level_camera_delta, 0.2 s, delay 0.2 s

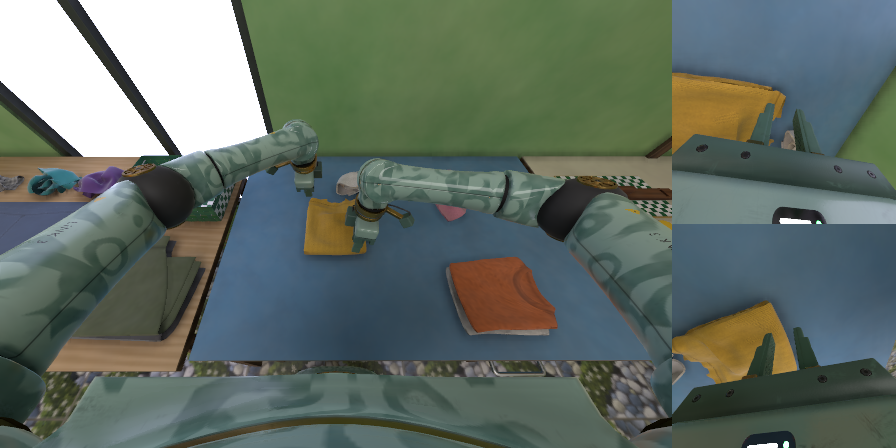R 54 505 302, -15 99 -7, -9 -8 -99, 28. L -84 500 495, -1 97 25, -2 -25 97, 28. Base. Head 0 54. Camera 1369, 0 81 58, 100 0 0

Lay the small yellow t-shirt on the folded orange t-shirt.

R526498506507489483500 L500500500 B500500500
